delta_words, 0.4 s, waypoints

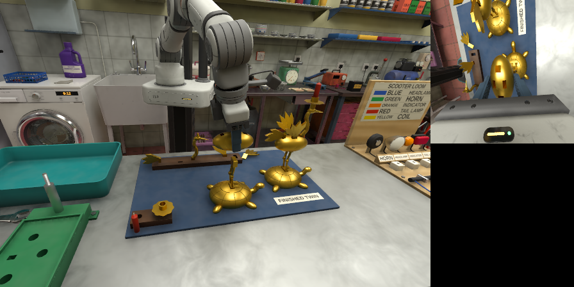R 57 217 457, 15 95 28, 18 26 -95, 50. Camera 408, 2 45 89, 100 -5 0

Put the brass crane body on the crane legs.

R right 7 down 3 near 11 tipaway 0 close 10
